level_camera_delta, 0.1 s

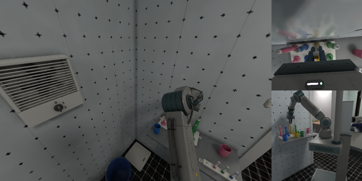R 456 535 590, 21 94 26, 78 0 -62, 14. Base. Camera 735, 0 48 87, 100 0 0

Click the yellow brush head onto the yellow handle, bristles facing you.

R500512499500500500493 B500500500
